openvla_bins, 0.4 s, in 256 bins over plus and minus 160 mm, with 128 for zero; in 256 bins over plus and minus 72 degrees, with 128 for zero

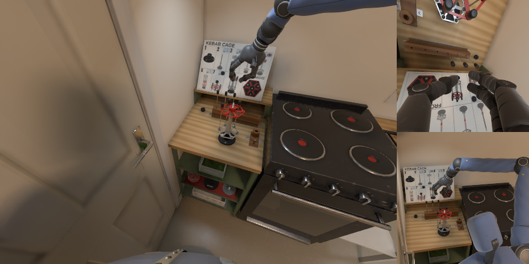R 206 -284 787, -26 41 88, -94 -33 -12, 20, tips 0 -22 176, 15 21 178, -15 21 178. Base. Camera 654, 0 -70 -71

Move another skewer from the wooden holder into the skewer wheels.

133 152 166 128 123 123 34 128 128 128 128 128 128 128 128 128 128 128 128
